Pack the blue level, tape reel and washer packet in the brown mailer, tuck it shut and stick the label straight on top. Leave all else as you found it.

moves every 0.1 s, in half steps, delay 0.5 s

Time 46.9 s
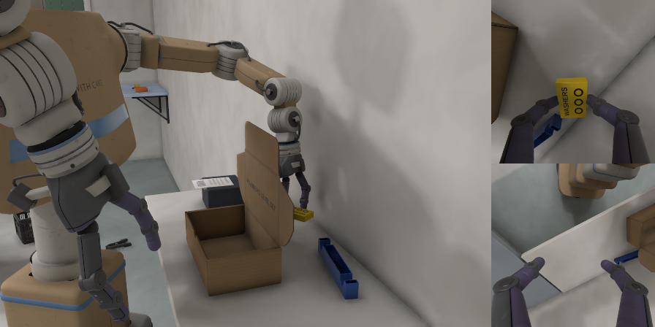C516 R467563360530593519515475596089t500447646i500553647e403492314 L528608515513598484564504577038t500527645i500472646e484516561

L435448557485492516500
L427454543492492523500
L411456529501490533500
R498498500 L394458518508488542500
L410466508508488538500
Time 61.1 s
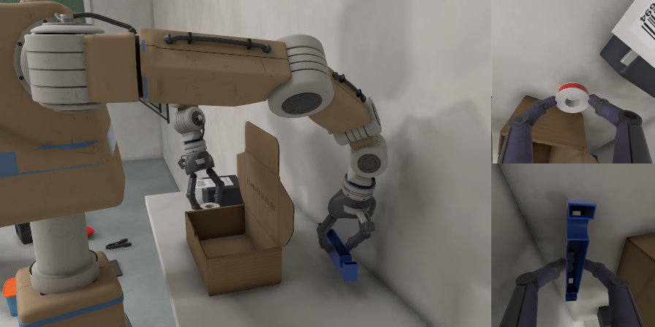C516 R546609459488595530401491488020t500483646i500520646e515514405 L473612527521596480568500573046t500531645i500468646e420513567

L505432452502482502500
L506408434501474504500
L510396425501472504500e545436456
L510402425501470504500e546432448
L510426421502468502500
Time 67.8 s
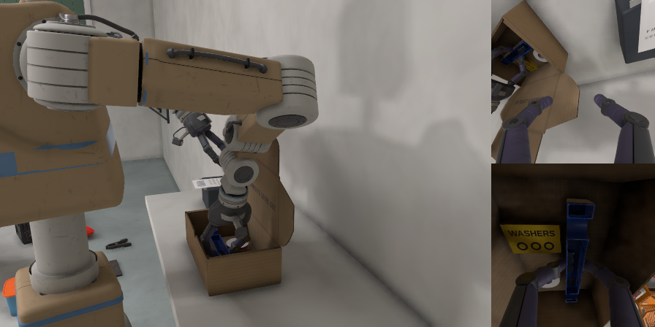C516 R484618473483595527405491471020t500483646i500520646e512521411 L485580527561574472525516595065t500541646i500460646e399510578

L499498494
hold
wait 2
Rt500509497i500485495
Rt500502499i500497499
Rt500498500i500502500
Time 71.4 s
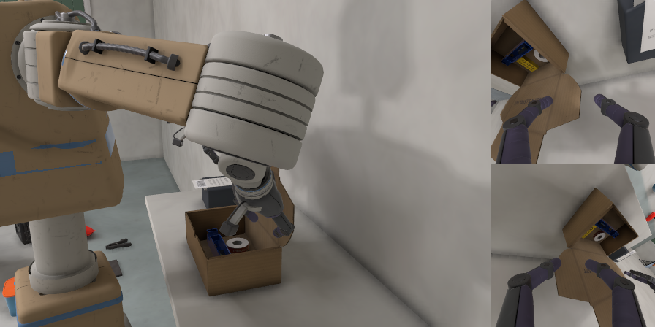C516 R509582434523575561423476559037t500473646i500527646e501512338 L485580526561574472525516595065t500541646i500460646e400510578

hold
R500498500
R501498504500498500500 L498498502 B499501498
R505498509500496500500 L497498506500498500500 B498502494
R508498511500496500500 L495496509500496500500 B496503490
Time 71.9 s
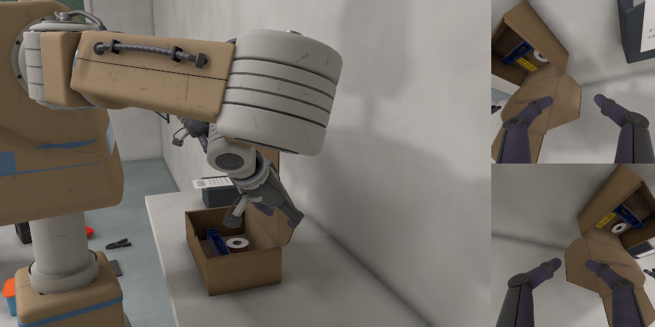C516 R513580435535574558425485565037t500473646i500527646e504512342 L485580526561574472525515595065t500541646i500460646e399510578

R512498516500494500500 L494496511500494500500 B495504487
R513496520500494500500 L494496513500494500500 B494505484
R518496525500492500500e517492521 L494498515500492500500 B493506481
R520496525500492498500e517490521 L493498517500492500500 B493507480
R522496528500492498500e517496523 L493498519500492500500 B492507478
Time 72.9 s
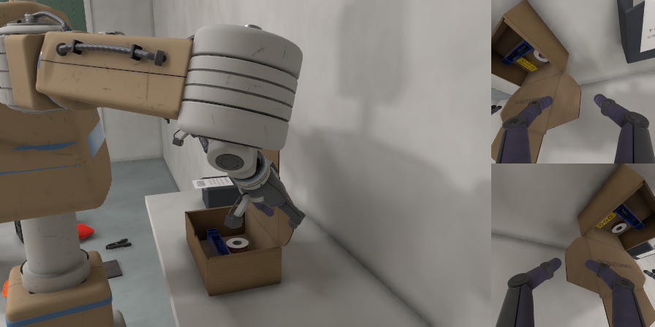C516 R513580435535574558425485564037t500473646i500527646e494510341 L485580526561574471526516595065t500541646i500460646e402510581

R515496521500494500500 L496498514500494500500 B494505484
R512498516 L494496511500494500500 B495504486
R508498511500496500500 L495498507 B496503489
R505498505 B498503493
R502496502 L498498502
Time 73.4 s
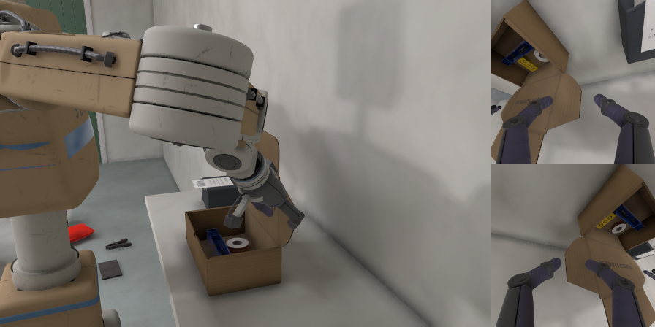C516 R513580435534574557425485565037t500473646i500527646e484510342 L485580526561574471526516595065t500541646i500460646e404510583

hold
hold
hold
R511504510t500495500i500505500 L514502498t500497500i500502500
R523510522t500488500i500511500 L531510497t500496500i500506500
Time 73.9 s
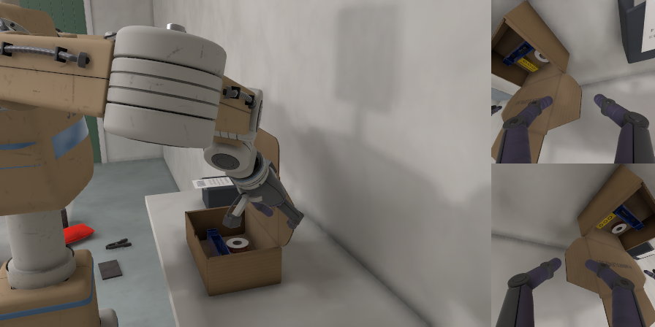C516 R513580435535574557425485565037t500473646i500527646e480510342 L485580526561574471526516595065t500541646i500460646e405510584

R531512533 L543512486500498500500t500499500i500501500
R528508541502500500500 L545508472500496500500t500494500i500509499
R504502551505506505500 L532500452494490501500t500500501i500499500
R481494556508514511500 L515492442489484504500
R475482545510522516500 L503482452483478507500t500502500
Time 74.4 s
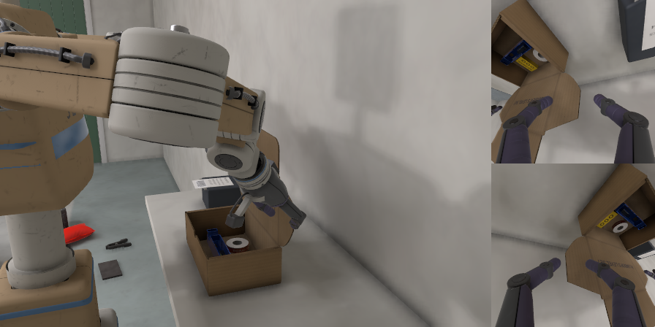C516 R515581437535574557426485565046t500468646i500531646e482511345 L488582526561574471526516595061t500539646i500461646e408511583

R480472525513530520500 L496472471476472510500
R482470509518538529500 L490468486470462514500
R484470502523546536500e500488500 L487470492463454517500e502488500
R481476495526552540500 L483476491457448520500e499488504
R479482495528558545500t500501500 L479482491452442523500e497500504
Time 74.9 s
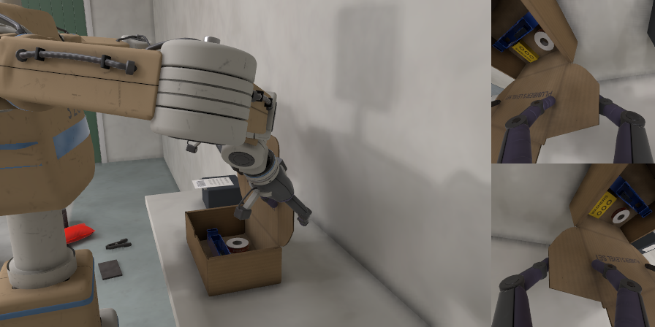C516 R516582450534574558433476570059t500461646i500537646e487513356 L496582515561574472515524596059t500538647i500463646e419512577

R476488498527556547500i500501500 L478488486450442525500e498506500
R475488506533556550500 L480488483446444524500
R476492509543546547500 L487492482439456515500
R480492509557534539500i500502501 L491492482431466502500
R485492506565518524500t500503500 L492492487431480485500
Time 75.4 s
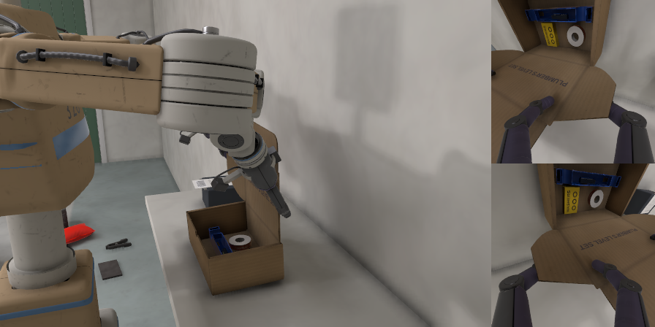C516 R512576450534574558479446581060t500461646i500538646e487511355 L492576513561574472471554579060t500538646i500462646e419510577

R492494499569508511500t500502500i500499500 L491494495436492472500
R498496490566502502500t500505500i500493499 L489496506443498463500t500497500
R501498482561500499500t500507499i500489498e451556466 L489498517451500462500
R505502481552500514500t500502500i500501500e472540488 L493502519450498480500t500497499
R513506484547500534500e486532502 L500508516443498501500e489532490
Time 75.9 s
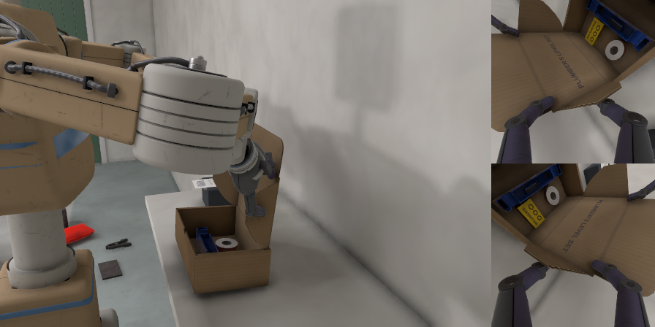C516 R507574452530559575530420551062t500459646i500538647e480521344 L490574508567559456446580524062t500541646i500462646e407521582

R514508490539500549500t500498500i500507501 L508510515440500519500t500497500
R512510498528500553500t500498500 L510508512446504532500t500498500
R512510504509498558500 L513508508458506546500
R513508510489494557500 L516508500477508555500
R512504514472488552500 L519504495493512558500t500501501
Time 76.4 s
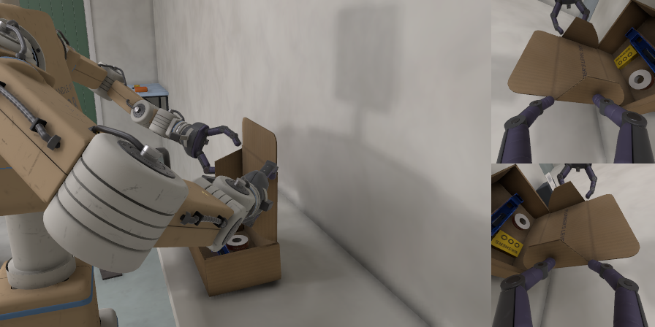C516 R509573449526517595547412503057t500462646i500536646e470534336 L489574512577517438460588475059t500538645i500462646e393534583

R510500514463484541500 L518500491506516554500
R506496515460476520500 L514496486521524538500
R497494518464468500500t500500501 L507494481529532519500t500501500
R489492521469460481500 L501492478536538502500t500501500e574448477
R483492522474456470500e543446561 L498492473542544488500e567444474
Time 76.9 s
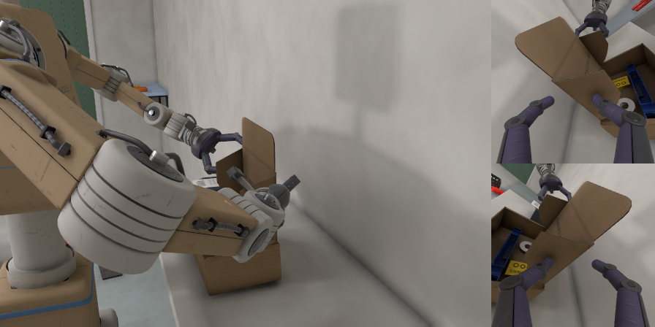C516 R511576450513528595581442506060t500461646i500538647e474532340 L492576512564528429429558459058t500536646i500462646e399532582

R475494520478456458500t500501500 L490494470546544479500t500501500e555448474
R467496517479456450500 L481498467545544471500e540454478
R456504511490458450500 L469504467534542463500
R453508503503462454500t500502500 L460508472523540459500
R458512498511470465500 L463512480509530465500
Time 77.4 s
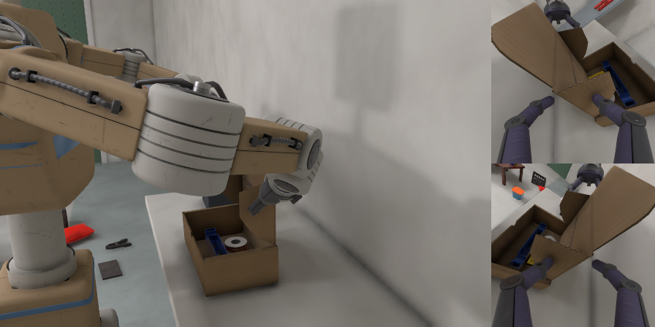C516 R510577455489555582572447545061t500460647i500538647e485520352 L494576508538555426415553496060t500539646i500462646e415519578

R468512495514480478500 L470512487500520474500t500499500
R482506497510490489500t500502499 L483508493498510486500
R492502499505496497500 L493502495499504496500t500498500
Lt500498500
Rt500502500 Li500501500
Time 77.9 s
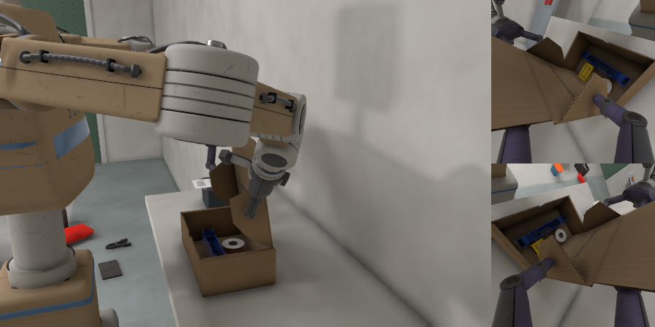C516 R501578456486564576527429565061t500461646i500538647e487514355 L487578501532564430441571538062t500540646i500462646e418514578

L498498498t500498500
R494500499502498498500 L494500497498502498500i500502500
R488504496507490495500i500499500 L488506496497510491500t500498500
R481514493510482489500 L481514493496518485500
R469526489513474482500 L469526491499526478500t500498500
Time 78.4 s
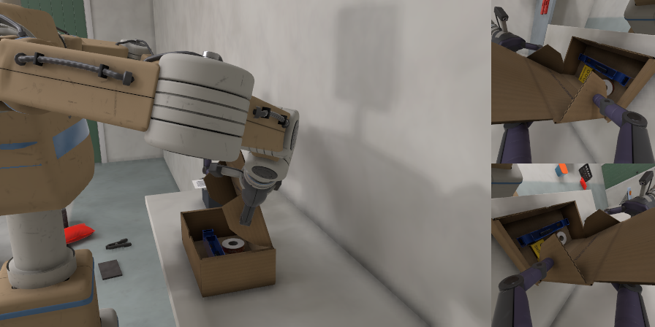C516 R499579456486561578521425563061t500461646i500539647e486516353 L485579501532562428447575540062t500539646i500461646e416516578

R464536486516468476500 L463538492503532470500
R466546487512468472500i500498500 L463546492507532469500
R472544488507472471500 L468544495510528473500i500503500
R475534490497482477500i500497500 L474534496513518482500
R477520490489494482500t500500501 L478520497519508493500
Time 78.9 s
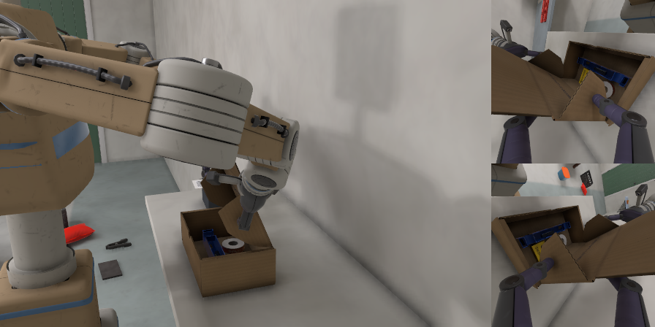C516 R494583454480557580505419559061t500462646i500539647e485518352 L480583499528557423463581546060t500538646i500461646e415518579

R475508490474512484500 L478506497533494499500
R474502488463520480500i500497500e512462514 L478500497542486502500t500500501i500503500e523458493
R478502486457518479500 L479502503546488505500t500499500
R488512486452510481500 L486512510549494510500t500499500
R497524481444504481500t500500499 L488524514558498515500i500501500
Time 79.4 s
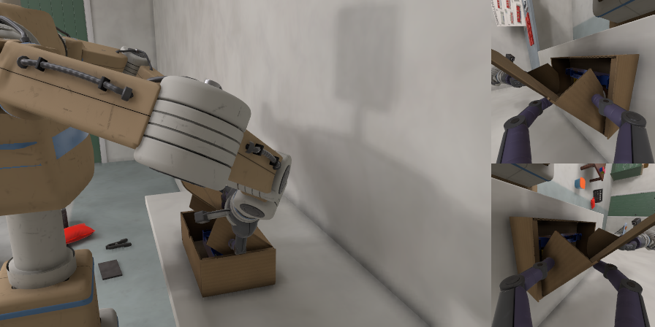C516 R488592451478561576479420557060t500462646i500539647e484521351 L474592498524561424485580559060t500538646i500462647e414521579

R501528480442500483500 L489528517558500515500t500501500
R503522482453500487500i500496500 L492522515547500511500
R500512490469500491500t500499500 L495514509531498507500
R497504495 Li500501500
hold
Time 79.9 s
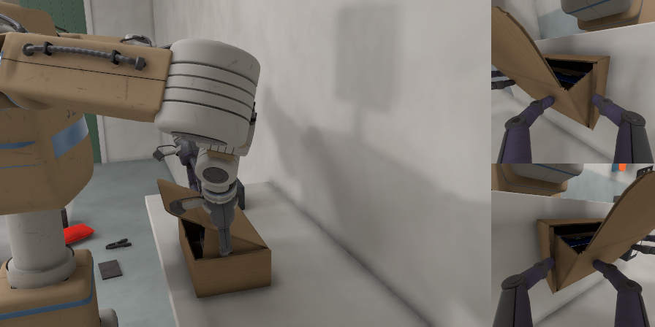C516 R485596447498587548476453585060t500462647i500539647e490511363 L469596501524588458476547585059t500538646i500462647e426510572

hold
L504482499500504500500t500503500i500497500
Ri500498499 L512462498498510498500t500515500i500483500
L534440491495522493500t500520500i500479500e496462501
Ri500499499 L553428482492536489500e496456499
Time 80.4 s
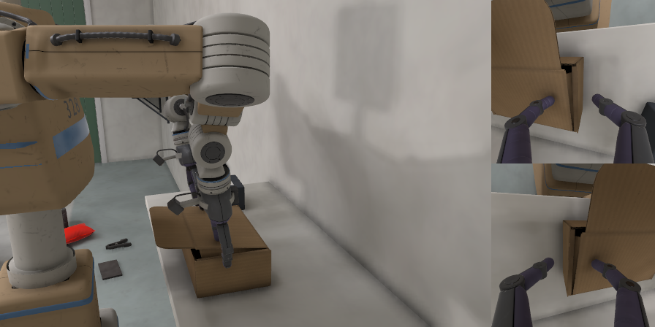C516 R486600444505596527473476593059t500461646i500537647e492507378 L469600504519596480473524593059t500538646i500462647e436507561

L566438478491548482500i500492499
L569458474490556476500
Ri500500501 L563494473488560472500
Ri500501501 L555524472487562468500
L536546465489558466500
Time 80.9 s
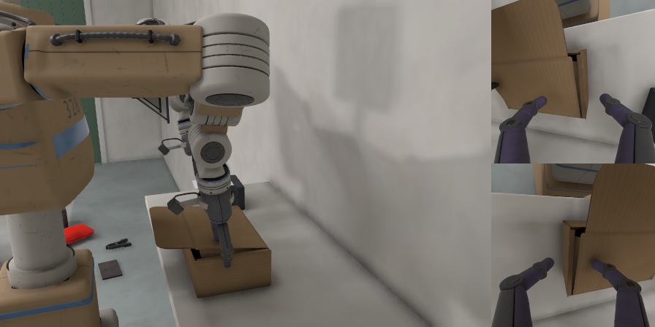C516 R485600444505596527473476593058t500461646i500536646e492507378 L475590502519595474489528595095t500556647i500445647e435500562

R498500500 L519558458491550466500
L506556458492538471500
Ri500502500 L500546464493528477500e508542485
R498498500 L488538474501518482500
R498492500500502500500 L478530483506508485500
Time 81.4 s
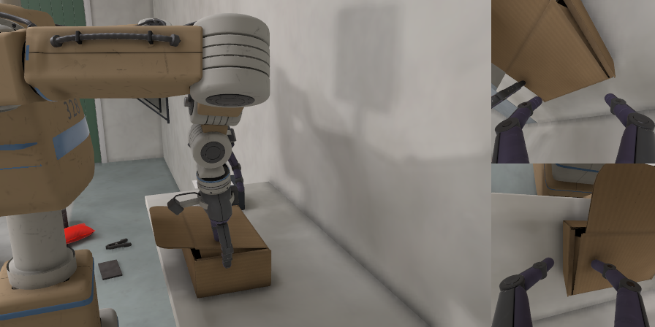C516 R486600444505596527473476593059t500461646i500537646e492507378 L491590494523586454546532583100t500559646i500442646e437505560

R495472503502504500500i500502501e500478500 L477518488508502487500e500510498
R489450506506506503500 L485508494507500491500e500504498
R477442519511510506500i500500501 L490504497505500495500
R463448533515514508500i500499500 L494502497503500496500
R446462550519516511500 Li500499501
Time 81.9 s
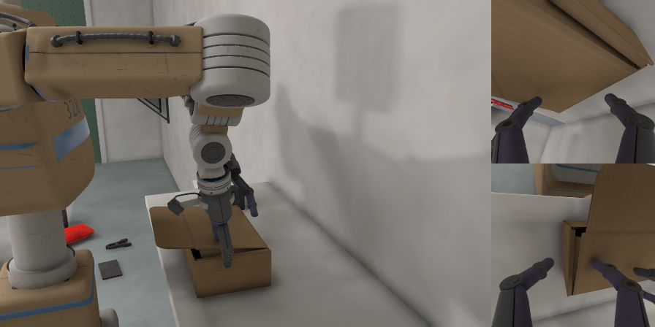C516 R486600444505596527473475593060t500461646i500538646e492507378 L491602486527580447569522569100t500559646i500442646e439514557

R429476566520518513500
R413486582522520516500
R408492587520518515500e500526577 Li500499500
R410500583516514513500e495526586
R422506571513508508500e486526581
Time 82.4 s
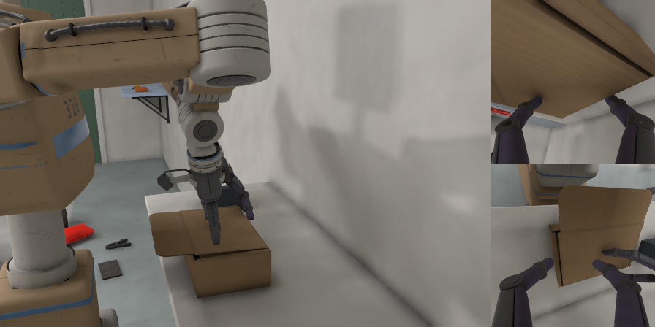C516 R476587453502592538487462592060t500461646i500538647e492501378 L489603485531581450570516570100t500559646i500443647e438515557

R435520557509506505500 Li500499500
R453534541
R472546522 L498498500502500498500
R489556506502500500500 Li500499500
R498560498 L498500498502500498500
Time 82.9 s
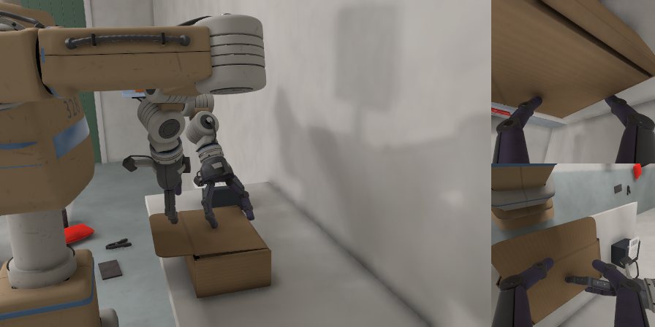C516 R454587474498586551503449586060t500461646i500538647e491508398 L489603485531581450570517570100t500559646i500442647e438515557

R501560496 L499498496502500498500
R501558496e492546487 Li500501500
R498556498
R500548498t500495501 L498500500500500500500
R503536496 L500498500498500502500i500502500
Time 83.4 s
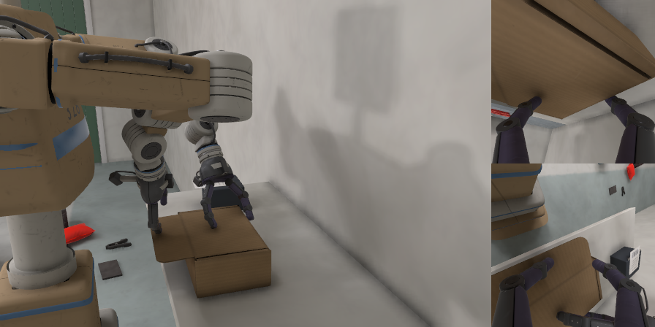C516 R450600478497585552504448585059t500462646i500538647e488521405 L489603485532581450570515570101t500559646i500441647e438515557

R504514499505494497500t500496501 L502490500490498511500
R504494499507488493500 L504484501483496520500t500498500
R508480499509486491500i500499500 L508478503473494530500
R512470502509486493500t500501500 L510476503466490537500t500497500
R516460502505490495500 L508478503469490534500t500495500
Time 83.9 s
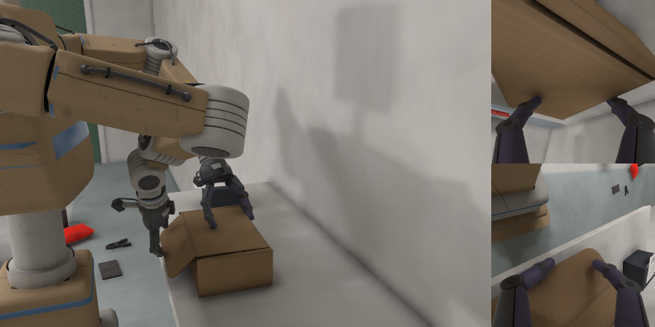C516 R450613478497585552504448585061t500461646i500539647e486531403 L489603485531581450570516570102t500560646i500442647e438515557

R519454505501494496500t500504500e514454500 L506482503474490526500t500492501
R519450505e512450504 L502488500479490521500t500490502
R521448507498500500500t500505499 L500490498483490518500t500488502
R523448508498502500500t500505499 L501492496485490516500t500487502
R525452508496506501500t500505499 L501492496488490512500t500488502
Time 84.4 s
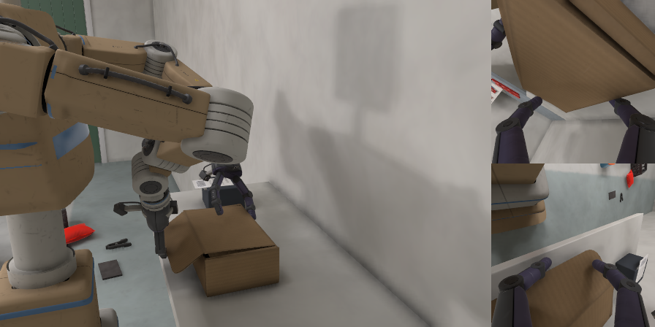C516 R452608478496582557493443582064t500458647i500538647e488529399 L492598486516573433557548566106t500565645i500442647e437518558

R527464508487514508500 L498494498493494507500t500489501
R529476509480522513500 L494496497t500490501
R525490508484526514500 L492498497500502500500
R519500505490522511500t500499501 L493498495502502498500
R512504500495514505500t500498501
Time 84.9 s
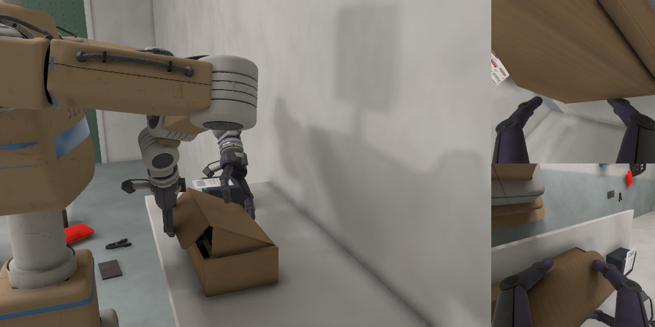C516 R457597480497583555495445583061t500461646i500539647e490517400 L494596487512564425543565562101t500560646i500443647e437522558

R507500497 L494496497502500500500
R505498497500504500500t500499500 L494496497
Lt500494501
hold
R507500497 L492498497505502497500t500495501
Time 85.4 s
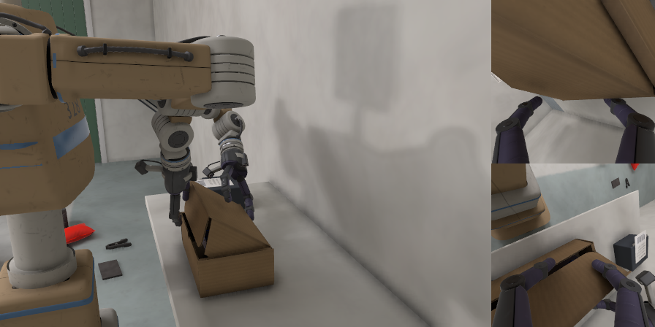C516 R461595482496589546514455588059t500463646i500538647e489513405 L494596487512564424544565562098t500557646i500442647e437522558

R510504498 L489502494512506490500
R512512498503500496500 L487504494516510486500t500495500
R509522497505494495500 L485506494519510485500
R503532494507492493500e502524484 L485506494519508485500
R501538494507492493500 L487506494516508486500
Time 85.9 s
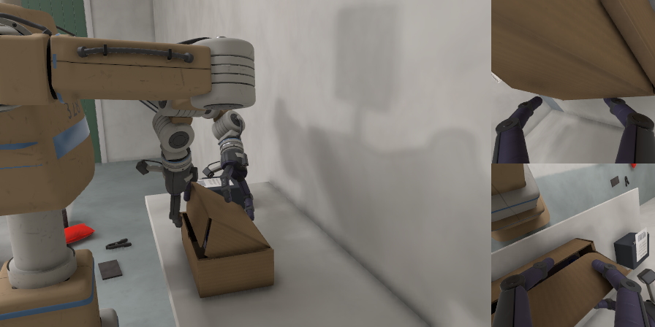C516 R462595482497588547515454588059t500462646i500538647e489513405 L494596487512565425545564562098t500557647i500443647e437522558

R497534493507492493500i500499500 L486506496516506486500
R489522492505496497500 L486508496516506486500
R478506486 L486508496516504486500e505488497
R467488477500502500500i500498500 L487508494516504486500e505488495
R469468465 L488508496514502486500t500496500e505490495
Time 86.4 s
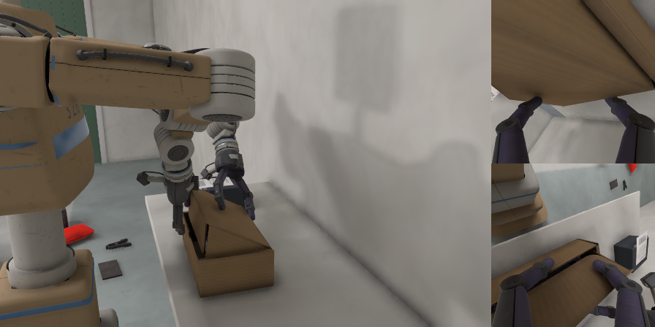C516 R462601482497586551506449586061t500462646i500539647e489518402 L492598486516573433558548566100t500559646i500443647e437518558

R481448455 L490506497514502486500t500498500e503494496
R497440453500496500500 L492506497512502488500t500499500e503500496
R514442460496488499500 L494506497510502489500t500501500i500503501e505500493
R528444464494478497500 L496504497507502491500i500504501
R538446461491466495500 L496504497507502491500t500502500
